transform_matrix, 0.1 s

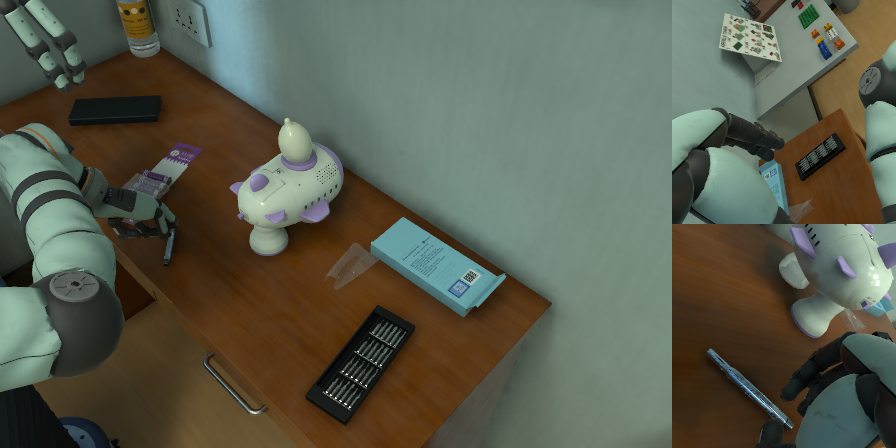R 438 82 32, 2 6 -100, 93 -36 0, 10, tips 15 24 91, 14 56 92, 6 37 62. L 390 -16 388, 0 0 -100, -61 79 0, 81, tips 13 10 103, 18 -89 104, 3 -89 105. Base. Camera 449 -553 678, 28 62 -73, 91 -42 -1
right matrix: 0.360 0.933 0.019 0.438 0.930 -0.361 0.064 0.082 0.066 -0.005 -0.998 0.032; gripper: 0.010; thumb: 0.015 0.024 0.091; index: 0.014 0.056 0.092; middle: 0.006 0.037 0.062
left matrix: -0.789 -0.615 0.001 0.390 -0.615 0.789 0.004 -0.016 -0.003 0.003 -1.000 0.388; gripper: 0.081; thumb: 0.013 0.010 0.103; index: 0.018 -0.089 0.104; middle: 0.003 -0.089 0.105
base: 0.000 0.000 0.000

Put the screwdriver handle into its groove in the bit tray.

right matrix: 0.361 0.932 0.020 0.438 0.930 -0.361 0.063 0.082 0.066 -0.005 -0.998 0.032; index: 0.015 0.055 0.092
left matrix: -0.789 -0.615 0.001 0.390 -0.615 0.789 0.005 -0.016 -0.004 0.004 -1.000 0.388
